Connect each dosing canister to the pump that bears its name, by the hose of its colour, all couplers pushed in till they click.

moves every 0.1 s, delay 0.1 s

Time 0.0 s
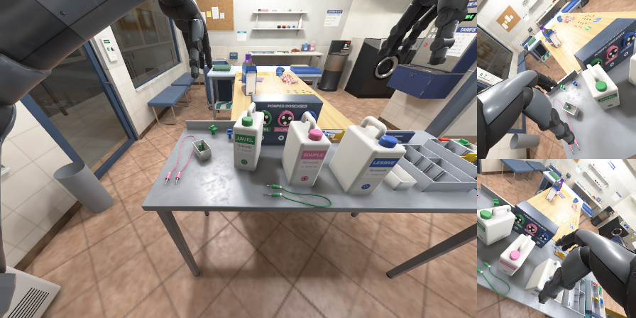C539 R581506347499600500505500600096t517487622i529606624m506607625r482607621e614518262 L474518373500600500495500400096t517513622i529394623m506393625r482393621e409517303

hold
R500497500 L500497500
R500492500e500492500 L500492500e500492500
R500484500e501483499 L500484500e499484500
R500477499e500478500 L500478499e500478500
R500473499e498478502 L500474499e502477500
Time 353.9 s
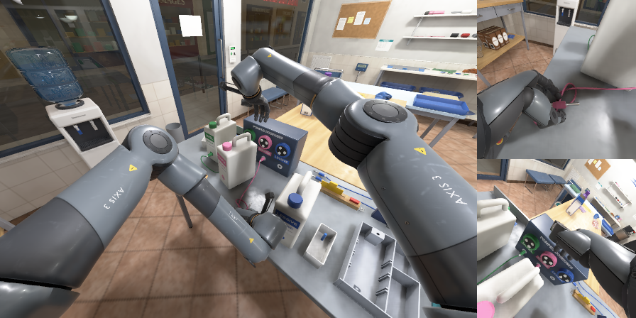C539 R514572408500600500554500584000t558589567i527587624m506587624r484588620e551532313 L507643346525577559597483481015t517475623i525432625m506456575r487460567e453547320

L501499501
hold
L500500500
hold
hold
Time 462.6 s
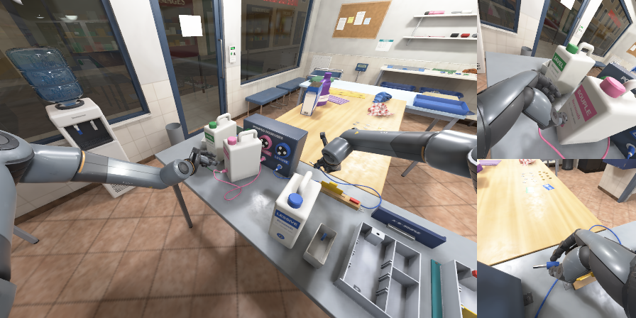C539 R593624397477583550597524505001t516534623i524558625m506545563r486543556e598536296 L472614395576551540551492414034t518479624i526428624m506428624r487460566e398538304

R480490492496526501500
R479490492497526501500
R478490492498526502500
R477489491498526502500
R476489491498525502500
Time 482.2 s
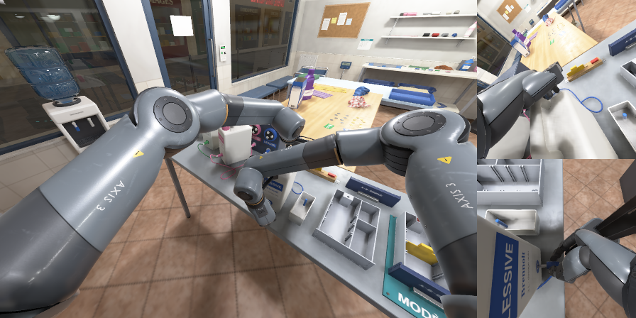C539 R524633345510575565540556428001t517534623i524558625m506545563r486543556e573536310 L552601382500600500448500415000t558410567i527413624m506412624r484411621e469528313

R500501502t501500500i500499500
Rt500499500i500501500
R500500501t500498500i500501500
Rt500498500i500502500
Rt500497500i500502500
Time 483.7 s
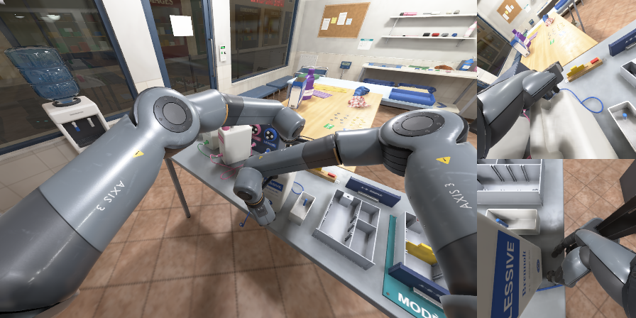C539 R524633345510575565540557428017t517523624i526569625m506544575r487540567e572536310 L552601382500600500448500415000t558410567i527413624m506412624r484411621e469528313

hold
hold
hold
hold
hold
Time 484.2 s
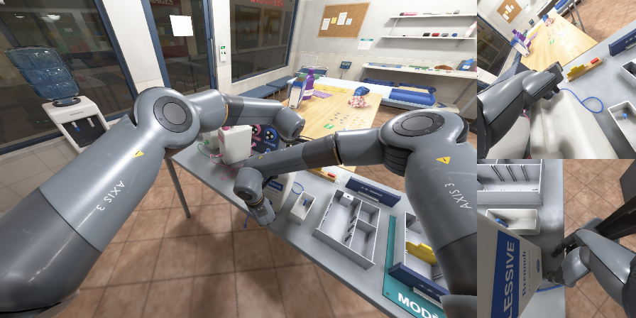C539 R524633345510575565540557428017t517523624i526569625m506544575r487540567e572536310 L552601382500600500448500415000t558410567i527413624m506412624r484411621e469528313

hold
hold
hold
hold
hold
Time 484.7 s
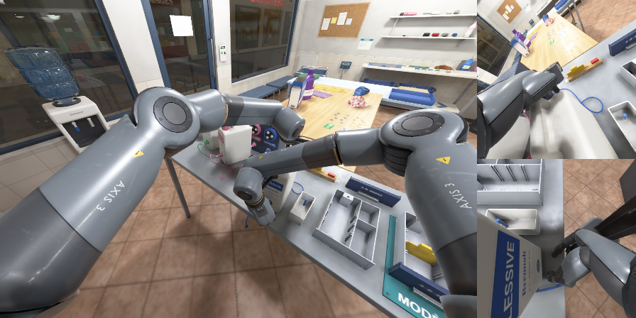C539 R524633345510575565540557428017t517523624i526569625m506544575r487540567e572536310 L552601382500600500448500415000t558410567i527413624m506412624r484411621e469528313

hold
hold
hold
hold
hold
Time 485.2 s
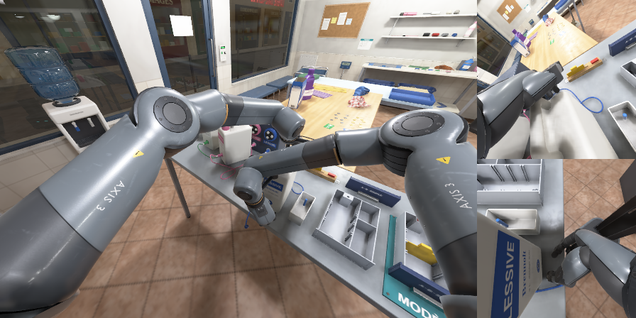C539 R524633345510575565540557428017t517523624i526569625m506544575r487540567e572536310 L552601382500600500448500415000t558410567i527413624m506412624r484411621e469528313

hold
hold
hold
hold
hold
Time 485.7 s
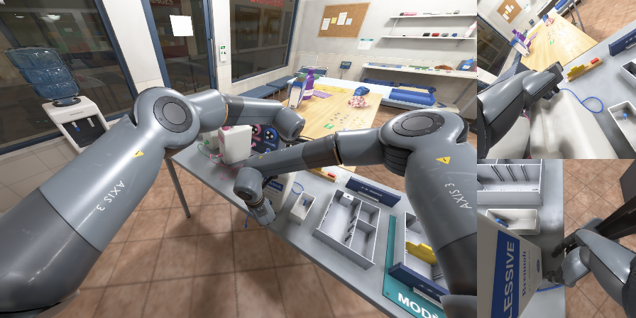C539 R524633345510575565540557428017t517523624i526569625m506544575r487540567e572536310 L552601382500600500448500415000t558410567i527413624m506412624r484411621e469528313

hold
hold
hold
hold
hold
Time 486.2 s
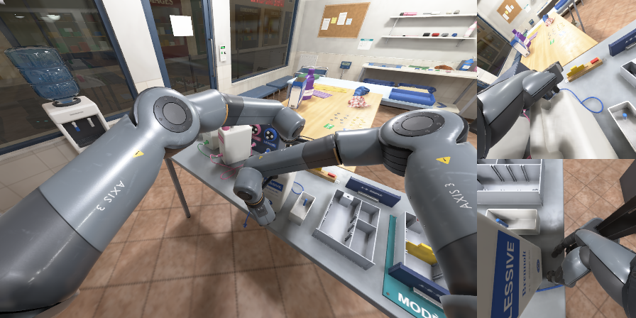C539 R524633345510575565540557428017t517523624i526569625m506544575r487540567e572536310 L552601382500600500448500415000t558410567i527413624m506412624r484411621e469528313

hold
hold
hold
hold
hold
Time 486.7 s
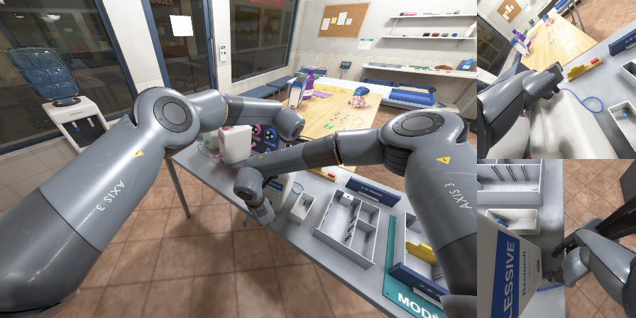C539 R524633345510575565540557428017t517523624i526569625m506544575r487540567e572536310 L552601382500600500448500415000t558410567i527413624m506412624r484411621e469528313

hold
hold
hold
hold
hold
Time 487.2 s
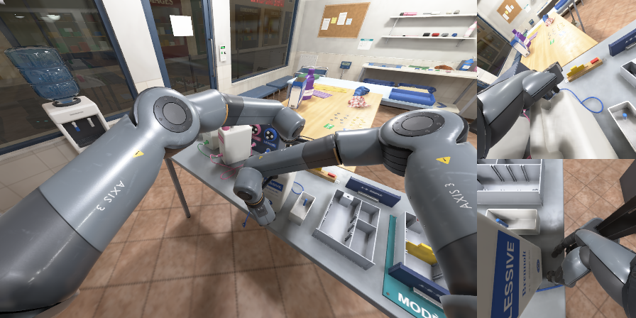C539 R524633345510575565540557428017t517523624i526569625m506544575r487540567e572536310 L552601382500600500448500415000t558410567i527413624m506412624r484411621e469528313

hold
hold
hold
hold
hold
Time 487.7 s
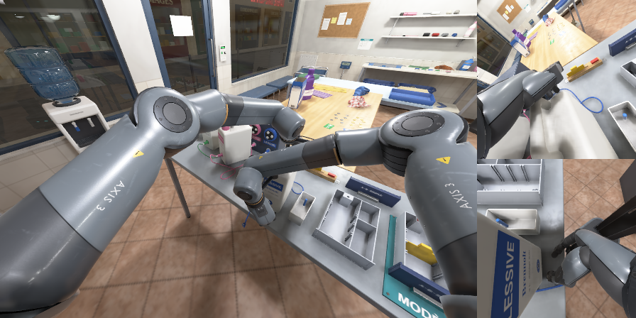C539 R524633345510575565540557428017t517523624i526569625m506544575r487540567e572536310 L552601382500600500448500415000t558410567i527413624m506412624r484411621e469528313

hold
hold
Rt499496500i500503500m500499501
Rm500501503
Rm500501503
Ri500502500m500501503
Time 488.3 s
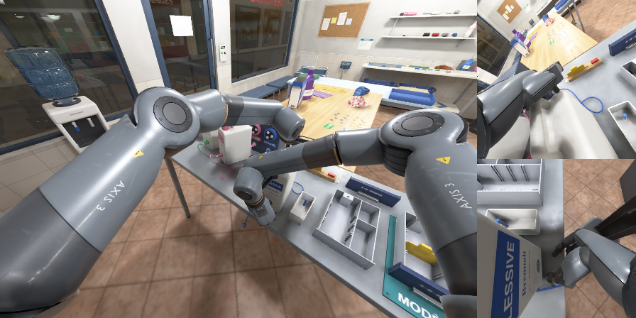C539 R524633345510575565540557428021t516520624i526572625m506544576r487540567e572536310 L552601382500600500448500415000t558410567i527413624m506412624r484411621e469528313

Rm500501503
Rm500501503
Rm500501503
Rm500501503
Rm500502503
